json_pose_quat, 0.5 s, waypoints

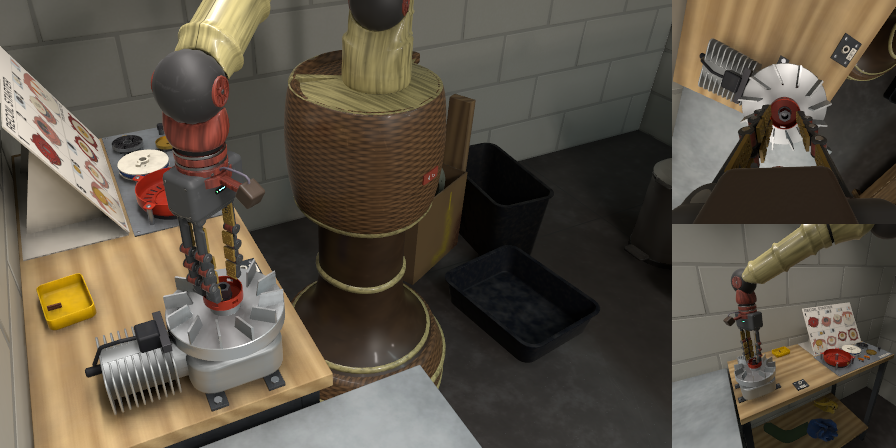R 286 -708 161, 0 1 -100, -9 100 1, 40. Base. Camera 831 -1110 718, -52 62 -58, 77 64 0
{"arm": {"position": [0.286, -0.708, 0.161], "rotation": [0.000, -0.044, 0.999, 0.005], "gripper": 0.040}, "base": [0.000, 0.000, 0.000]}

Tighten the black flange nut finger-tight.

{"arm": {"position": [0.289, -0.708, 0.163], "rotation": [0.002, -0.547, 0.837, 0.006]}, "base": [0.000, 0.000, 0.001]}
